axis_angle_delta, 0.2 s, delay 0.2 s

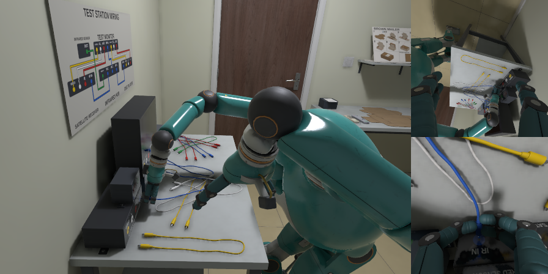R 600 40 32, 20 7 -98, -5 100 6, 4, tips 0 -12 130, 12 8 130, -12 9 132. L 350 386 298, 12 -41 -90, 96 26 1, 126, tips 0 75 145, 12 -74 147, -12 -74 147. Base. Camera 418 820 613, -1 -92 -38, -100 0 4

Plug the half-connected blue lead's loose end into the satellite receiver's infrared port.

right position: 0.9 0.0 0.0; gripper: 0.0; thumb: 0.0 1.1 -0.7; index: 0.0 -0.9 -0.5; middle: 0.0 -1.2 -0.6
left position: 0.0 0.0 0.0
base: 0.0 0.0 0.0
